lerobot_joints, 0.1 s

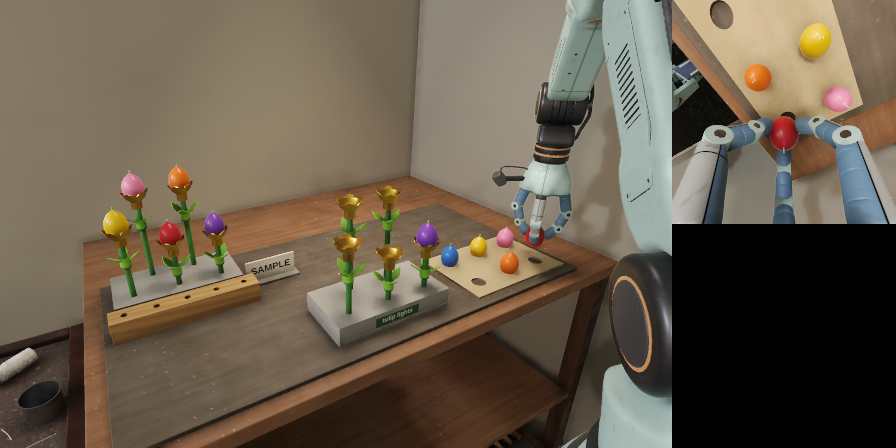R joints 65 25 104 12 47 10, 193 -437 81, 0 0 -100, 13 -99 0, 30, tips 0 -23 146, 20 12 146, -20 11 146. Torso joints 239. Base. Camera 31 407 452, 57 -71 -41, -79 -62 -2
{"j1.pos": 64.6, "j2.pos": 24.6, "j3.pos": 104.5, "j4.pos": 11.6, "j5.pos": 47.2, "j6.pos": 10.5, "grip.pos": 21, "thumb_x.pos": 0.0, "thumb_y.pos": -22.8, "thumb_z.pos": 146.2, "index_x.pos": 20.0, "index_y.pos": 11.6, "index_z.pos": 146.0, "middle_x.pos": -19.8, "middle_y.pos": 11.4, "middle_z.pos": 146.0, "t1.pos": 239.0, "forward.pos": 0.0, "left.pos": 0.0, "turn_left.pos": 0.0}

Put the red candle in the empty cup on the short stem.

{"j1.pos": 61.9, "j2.pos": 18.5, "j3.pos": 107.1, "j4.pos": 10.8, "j5.pos": 50.4, "j6.pos": 14.1, "grip.pos": 11, "thumb_x.pos": 0.0, "thumb_y.pos": -15.1, "thumb_z.pos": 143.4, "index_x.pos": 10.0, "index_y.pos": 5.7, "index_z.pos": 141.7, "middle_x.pos": -9.8, "middle_y.pos": 5.5, "middle_z.pos": 141.7, "t1.pos": 239.0, "forward.pos": 0.0, "left.pos": 0.0, "turn_left.pos": 0.0}
